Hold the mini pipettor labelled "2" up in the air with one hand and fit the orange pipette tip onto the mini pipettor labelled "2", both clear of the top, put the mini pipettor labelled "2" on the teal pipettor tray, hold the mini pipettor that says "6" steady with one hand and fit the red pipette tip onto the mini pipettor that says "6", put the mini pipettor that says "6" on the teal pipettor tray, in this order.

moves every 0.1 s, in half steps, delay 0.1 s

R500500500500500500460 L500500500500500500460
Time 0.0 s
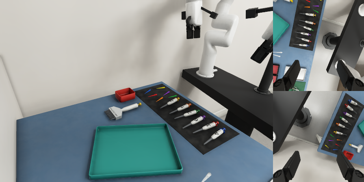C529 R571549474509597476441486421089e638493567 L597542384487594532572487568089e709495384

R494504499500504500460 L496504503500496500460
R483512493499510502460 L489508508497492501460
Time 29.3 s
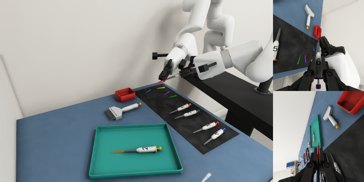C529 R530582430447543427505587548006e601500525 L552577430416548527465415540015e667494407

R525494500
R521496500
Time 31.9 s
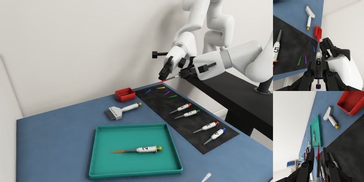C529 R530580434449543426504588548022e601499528 L551578429416549526464416541015e666494407

R501460572 L472518457479508500500
R511470559 L465526444471510498500
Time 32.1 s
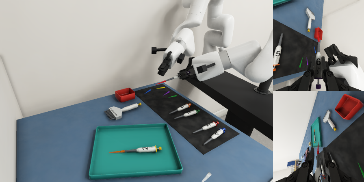C529 R529576441448543426504588548022e605496534 L549580426417550525465419547015e664495408

R515482534 L453528428464512498500e453520515
R508490518 L451532424460514498500e445526517
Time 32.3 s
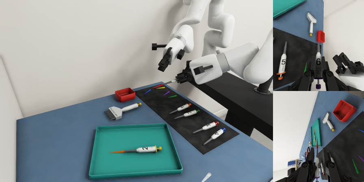C529 R531574445448543426504588548022e608494537 L545582419418553522467424556015e660496409

R502496505 L448534421458516497500e439530514
L449532419458514497500
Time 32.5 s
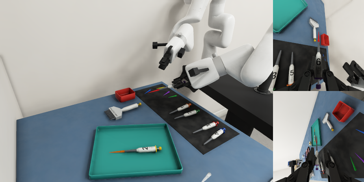C529 R531573446449543426504588548022e608494537 L540585412419556518469433568015e654499411

R500500500 L449532419460514498500
L450532422459514500500
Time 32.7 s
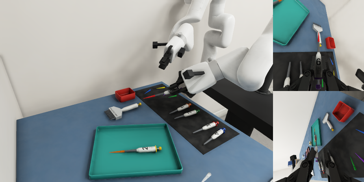C529 R531573446449543426504588548022e609494537 L535588404420559514472443577015e649502412

L448532421457514499500
R500500500 L448532421457514499500
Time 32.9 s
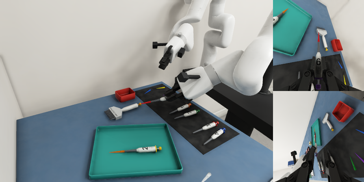C529 R531573446449543426504588548022e608494537 L530591397421560510476454586015e643506412

L447532422457514499500e443548500
L447534418457514499500e441554499
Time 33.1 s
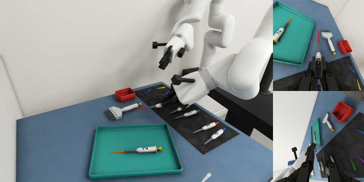C529 R531573446449543426504588548022e608494537 L525594389422562505480467592015e638510411

L448532421459516500500e443556496
L450530422462514499500e449556490
